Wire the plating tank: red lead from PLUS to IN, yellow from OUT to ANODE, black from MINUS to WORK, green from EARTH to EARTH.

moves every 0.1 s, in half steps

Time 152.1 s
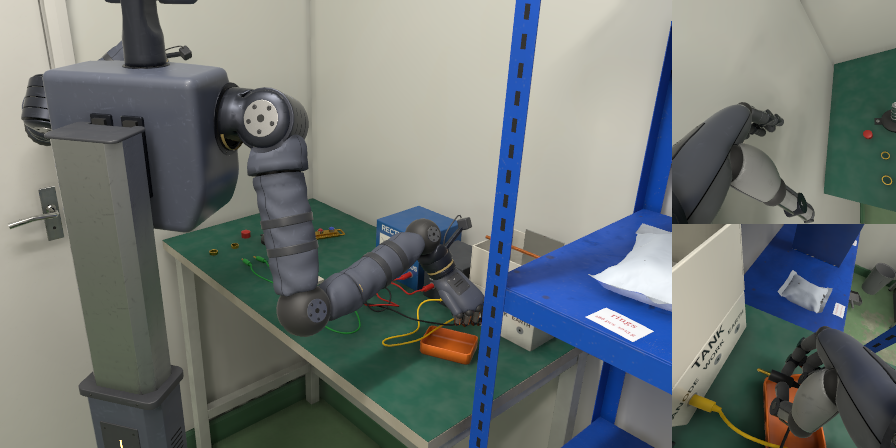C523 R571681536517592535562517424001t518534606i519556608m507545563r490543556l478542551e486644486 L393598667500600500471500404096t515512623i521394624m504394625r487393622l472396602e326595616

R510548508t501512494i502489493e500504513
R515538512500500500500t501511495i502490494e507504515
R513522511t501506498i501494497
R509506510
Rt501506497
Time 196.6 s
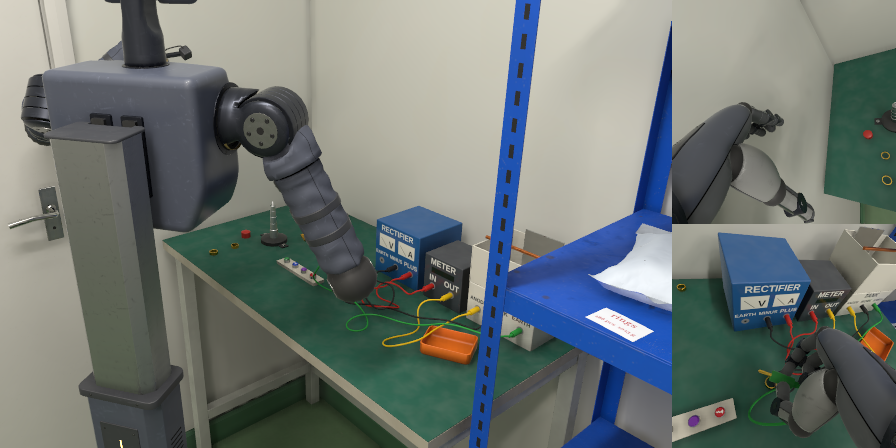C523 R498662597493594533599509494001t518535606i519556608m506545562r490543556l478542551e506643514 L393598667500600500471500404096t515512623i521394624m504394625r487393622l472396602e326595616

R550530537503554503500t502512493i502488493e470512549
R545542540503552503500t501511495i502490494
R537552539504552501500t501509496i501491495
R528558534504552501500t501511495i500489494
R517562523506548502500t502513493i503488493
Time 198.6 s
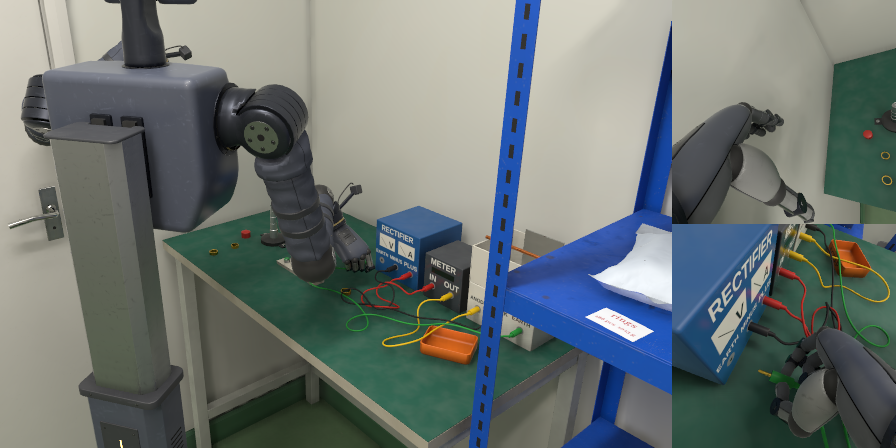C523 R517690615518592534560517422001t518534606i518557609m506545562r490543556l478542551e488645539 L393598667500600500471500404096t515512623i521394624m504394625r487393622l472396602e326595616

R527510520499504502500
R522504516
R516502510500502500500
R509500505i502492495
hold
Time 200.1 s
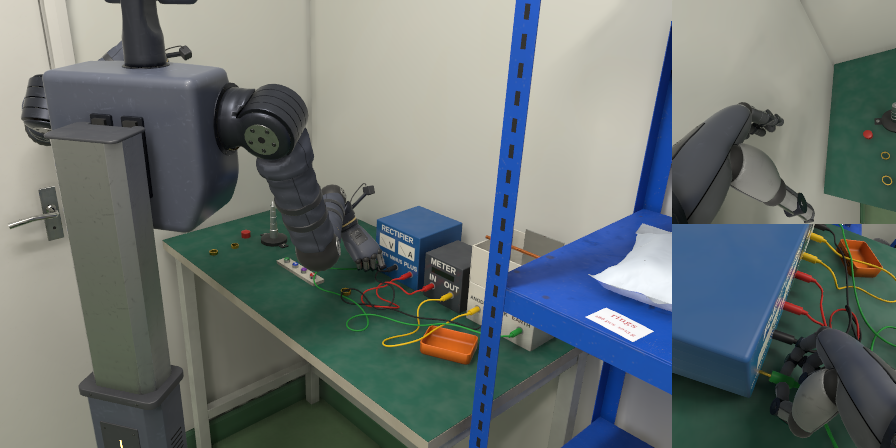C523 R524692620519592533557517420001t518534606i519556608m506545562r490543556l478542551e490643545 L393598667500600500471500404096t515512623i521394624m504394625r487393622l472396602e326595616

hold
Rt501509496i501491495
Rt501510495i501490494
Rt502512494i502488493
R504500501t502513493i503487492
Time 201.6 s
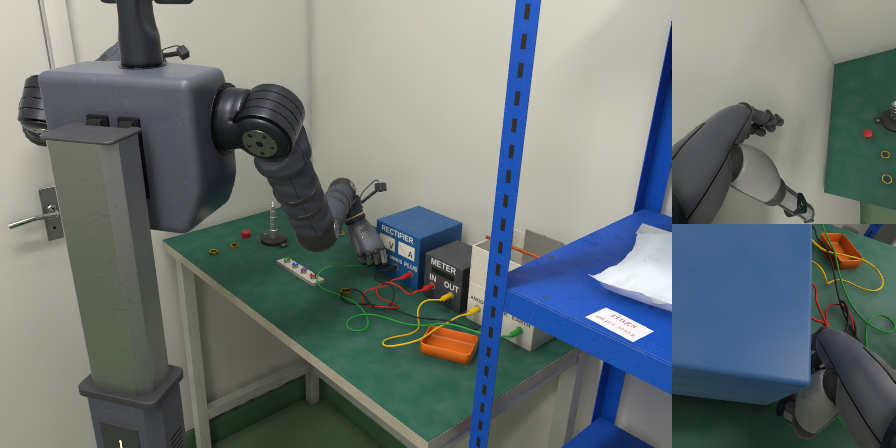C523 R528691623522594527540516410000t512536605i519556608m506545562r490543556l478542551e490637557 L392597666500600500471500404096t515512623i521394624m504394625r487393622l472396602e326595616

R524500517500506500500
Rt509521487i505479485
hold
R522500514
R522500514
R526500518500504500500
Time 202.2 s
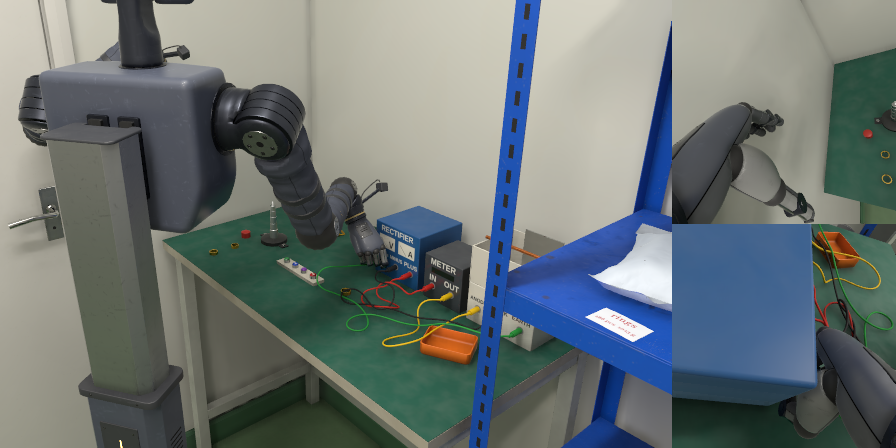C523 R529691623523594526538516409000t510537604i519556608m506545562r490543556l478542551e490636558 L393597666500600500471500404096t515512623i521394624m504394625r487393622l472396602e326595616

R527500518500506500500
R526500518500504500500
R526500518
hold
hold
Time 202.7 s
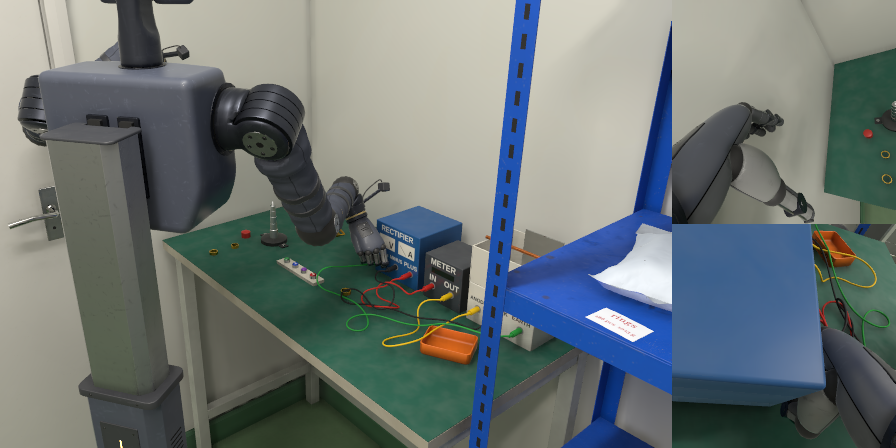C523 R529691624523594525535516408000t509538604i519556608m506545562r490543556l478542551e491635560 L392597666500600500471500404096t515512623i521394624m504394625r487393622l472396602e326595616

R517500511503490497500
R511500506504480495500
R504500499503476497500e513518464
R499500496503474497500
R496500494503470497500
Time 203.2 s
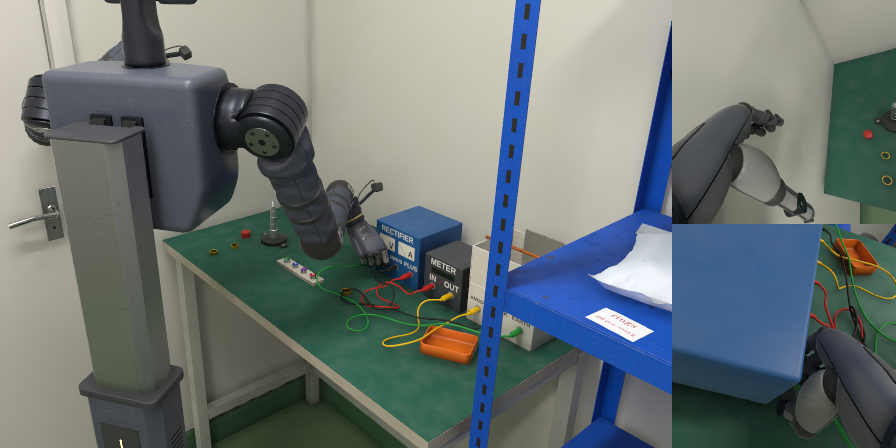C523 R528691623521593532553517417000t513536605i519556608m506545562r490543556l478542551e492639552 L393598667500600500471500404096t515512623i521394624m504394625r487393622l472396602e326595616

R493500491503470497500
R491500490501480498500t506519489i504480487
R490502492t505521486i505479484
R493502495
R494500498500500500500
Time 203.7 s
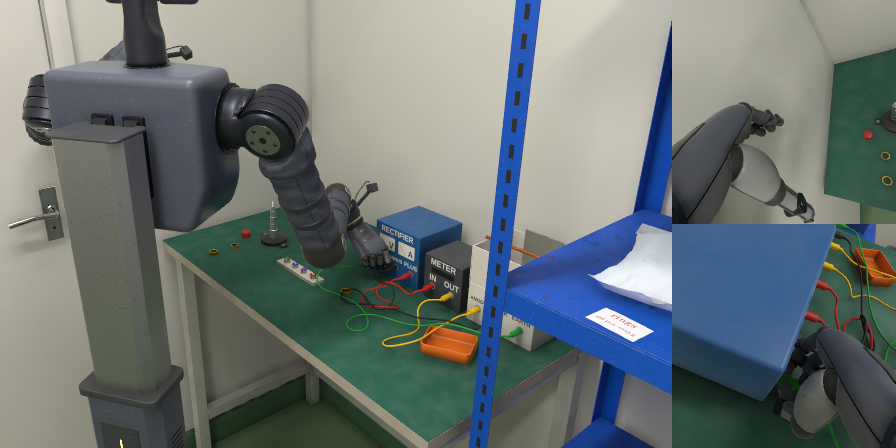C523 R528691623518592535562517424000t515536605i519556608m506545562r490543556l478542551e493642546 L394598668500600500471500404096t515512623i521394624m504394625r487393622l472396602e326595616

R495500496
hold
R495500496
hold
Rt503517490i504483488
Rt501506497i501493497
Rt500499500i500501500
Rt500498500i500502500
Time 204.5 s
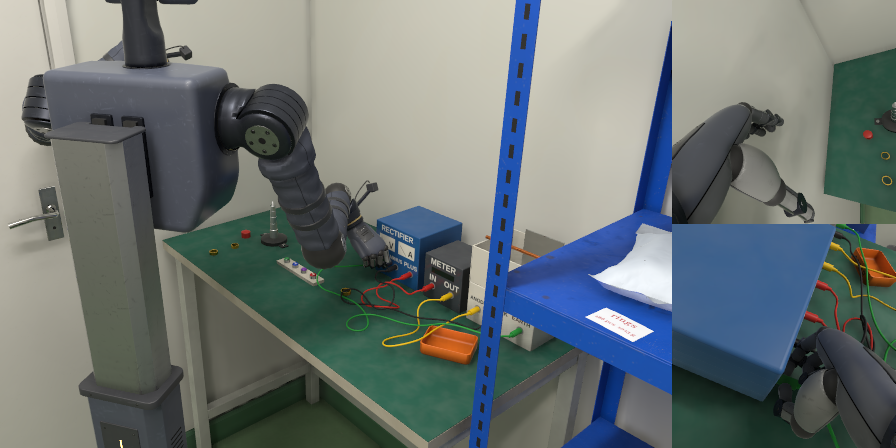C523 R528691623518592535562517424002t515534606i518558609m506545562r490543556l478542551e493642546 L394598667500600500471500404096t515512623i521394624m504394625r487393622l472396602e326595616

Rt500497499i500503499
Rt500496501i500503499
Rt501493502i499507499m500499505r500498503l500500503
Rt502496501m500499506l500499503
Rt502499500i499505500m500500506r500498507l501498506
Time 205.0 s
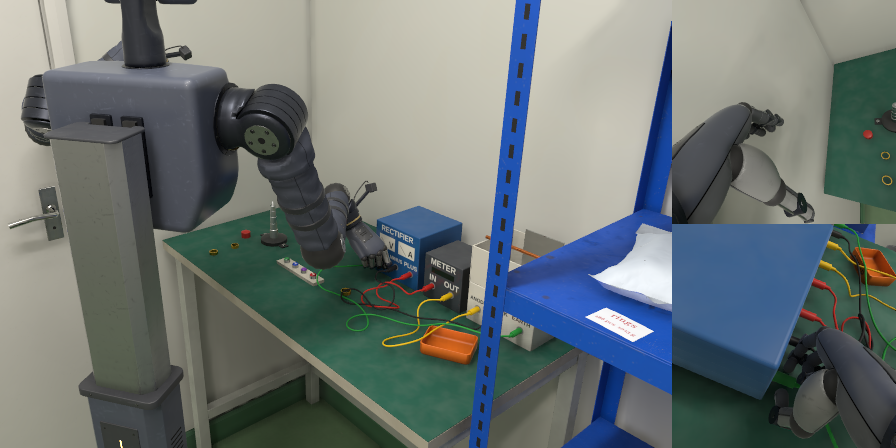C523 R527691623518592535562517424011t516528607i518564607m506544568r490541559l478541554e493642546 L393598667500600500471500404096t515512623i521394624m504394625r487393622l472396602e326595616

Ri499504500m500500506r500500504l500499504
Rm500500505r500500503
R501496496m500499504r500500502l500500502
R501488496m500500502r500500502
R498472495i500502501r500500502
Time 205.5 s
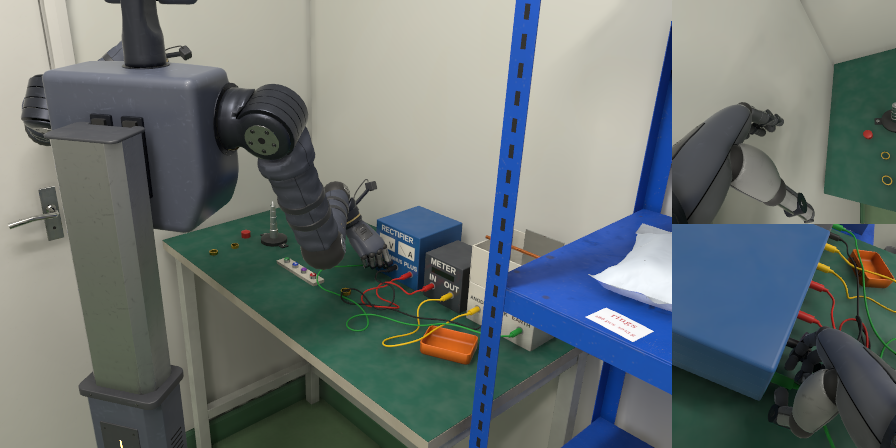C523 R527689622518592535562517424012t517528607i517567607m506544574r490541564l478540558e493642546 L393598667500600500471500404096t515512623i521394624m504394625r487393622l472396602e326595616

R493456489i500499501r500500502l501500501
R484440473i500498500
R477430458r500499501
R473430452l500499501e471516468
R475436453e418522481
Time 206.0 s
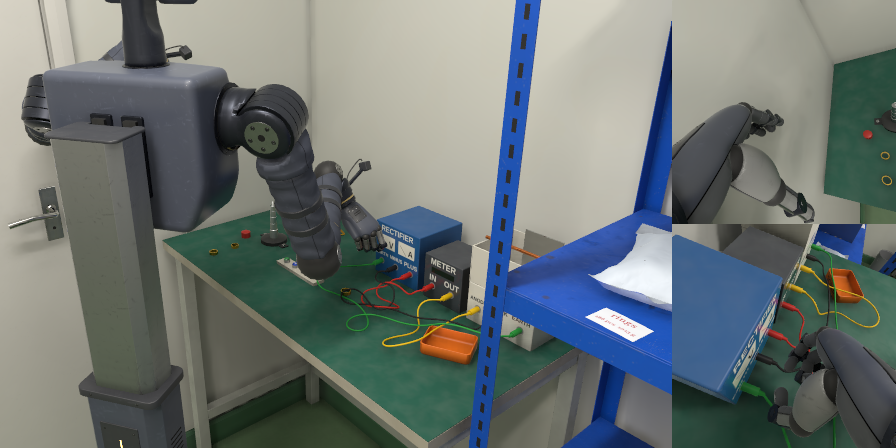C523 R522671613517592536563518424011t517529607i517566608m506544574r490540566l479539560e491645539 L394597667500600500471500404096t515512623i521394624m504394625r487393622l472396602e326595616

R481454464e409518493
R488472474e439508497
R495486490e470502500
hold
R503502499
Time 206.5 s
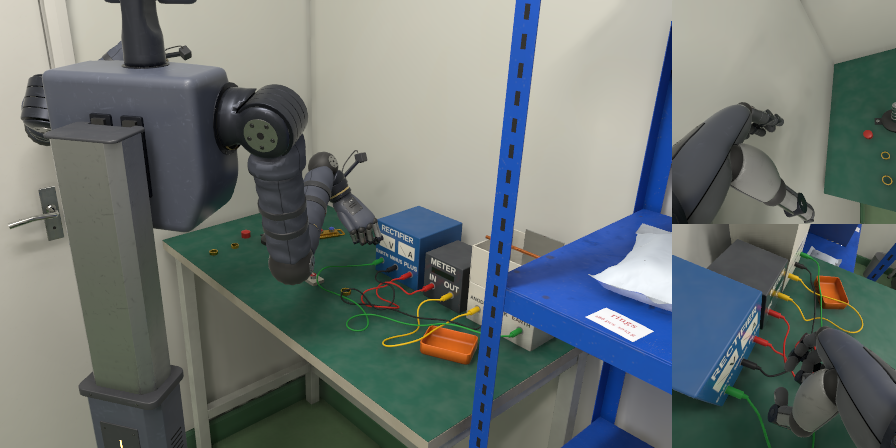C523 R520666608517592535562517424011t517529607i517566608m506544574r490540566l478539560e477647538 L393598667500600500471500404096t515512623i521394624m504394625r487393622l472396602e326595616

hold
hold
hold
R502498488t499491500i499508500
R510496472500498500500t499487502i498514501
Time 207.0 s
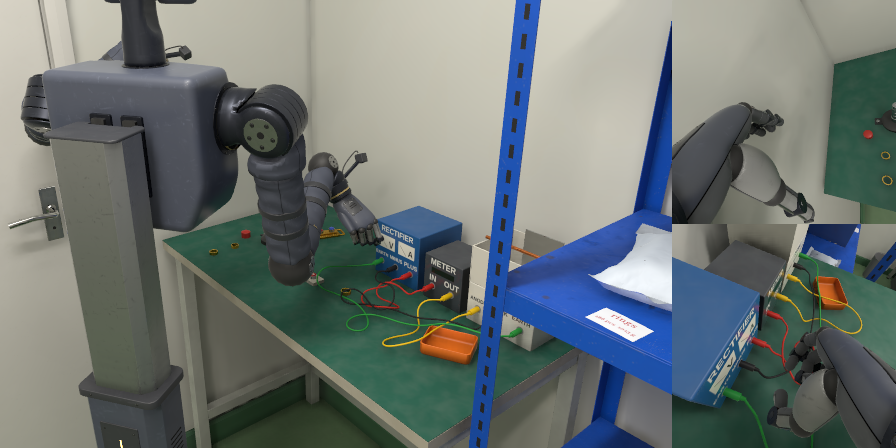C523 R520666606518592535562517424018t516524607i517570608m506544574r490540566l478539560e477647537 L393598667500600500471500404096t515512623i521394624m504394625r487393622l472396602e326595616

R518492449500494500500t499488502
R524490428500492500500t499493501i499506501
R526488416500492500500
R529488413500492500500
R530488411500492500500
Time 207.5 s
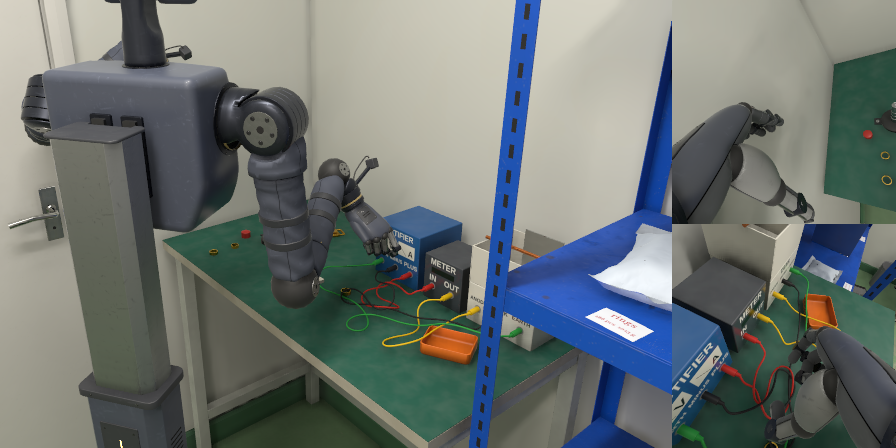C523 R527663585515592537568518429032t515514608i516579609m506544574r490540566l478539560e480650520 L393598667500600500471500404096t515512623i521394624m504394625r487393622l472396602e326595616

R530488411500492500500
R530488411500492500500
R529488413498492499500e507488415
R528488417498494499500e506484417
R526488422500494500500e500482423
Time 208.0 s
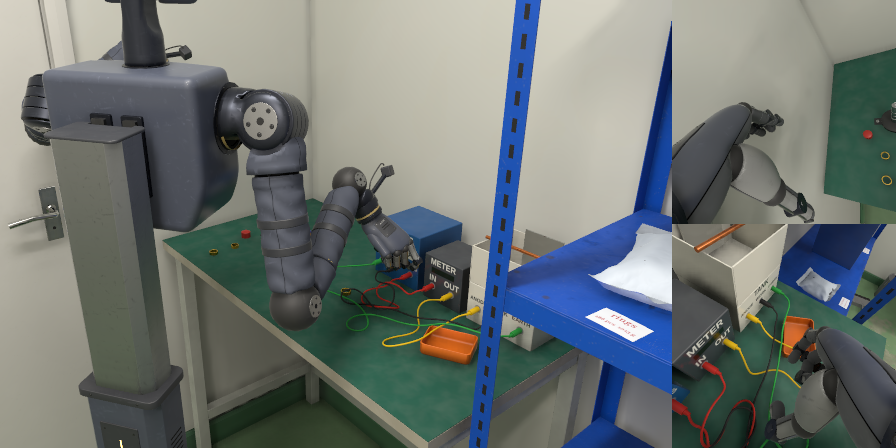C523 R535659561512592538573517434032t515514608i516579609m506544574r490540566l478539560e481647496 L393598667500600500471500404096t515512623i521394624m504394625r487393622l472396602e326595616

R518492443500494500500e498484442
R511494464e509486457
R505498485e513490475
R501500496
hold
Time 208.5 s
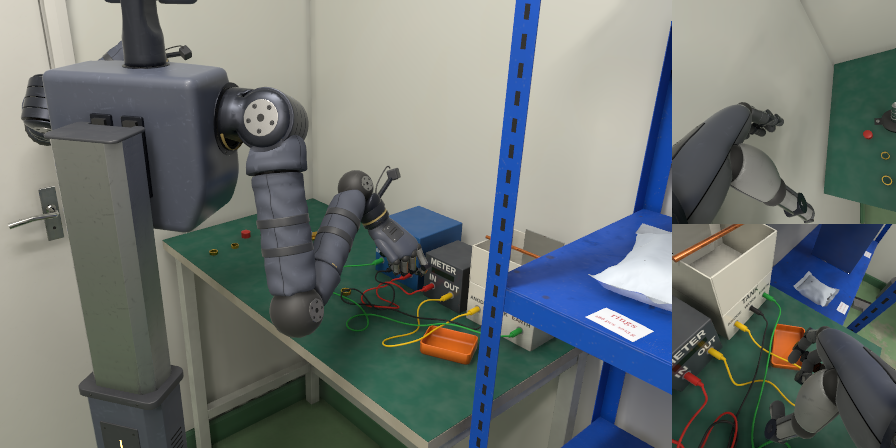C523 R537658555511592538574517436032t515514608i516579609m506544574r490540566l478539560e483644486 L394598667500600500471500404096t515512623i521394624m504394625r487393622l472396602e326595616

hold
hold
hold
hold
hold
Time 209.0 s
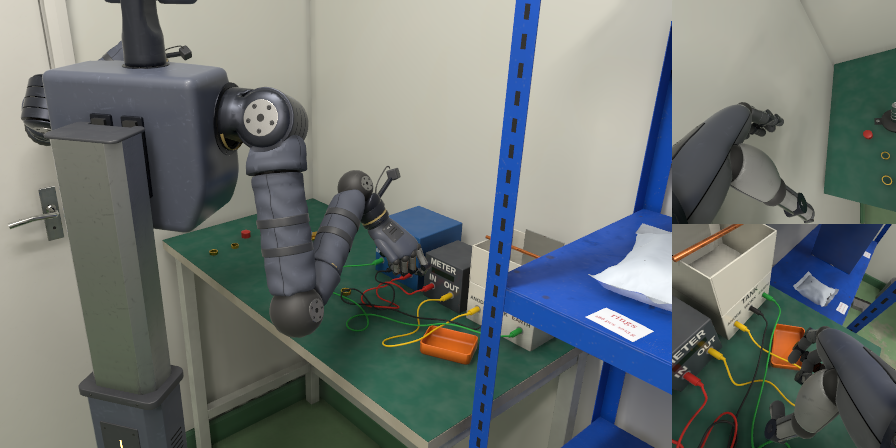C523 R537658555512592538574517435032t515514608i516579609m506544574r490540566l478539560e483644486 L393598667500600500471500404096t515512623i521394624m504394625r487393622l472396602e326595616

hold
hold
hold
hold
hold
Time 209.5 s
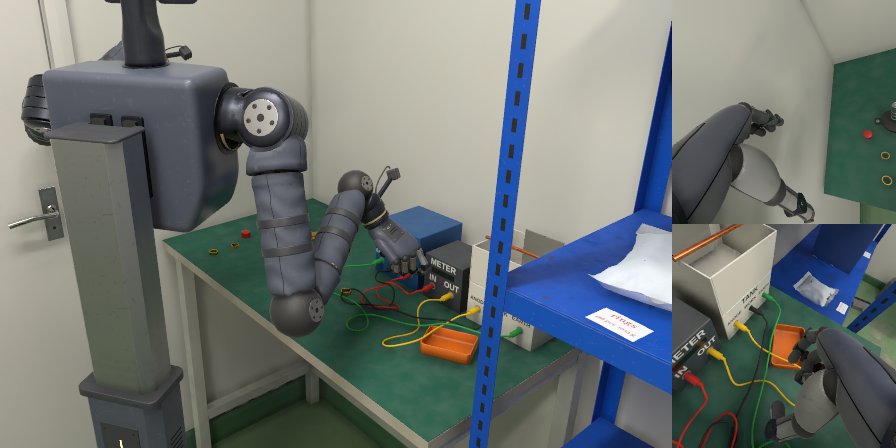C523 R537658555511592538574517435032t515514608i516579609m506544574r490540566l478539560e483644486 L393598667500600500471500404096t515512623i521394624m504394625r487393622l472396602e326595616

done
